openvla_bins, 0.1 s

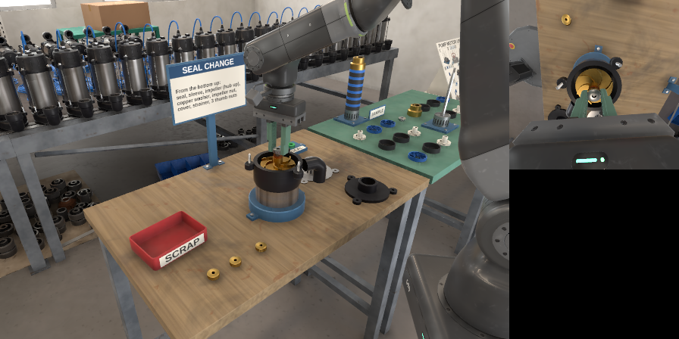R 56 -52 851, 1 87 49, -81 -28 51, 23. Camera 534, -1 -87 -49

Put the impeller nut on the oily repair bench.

128 128 128 128 89 107 1
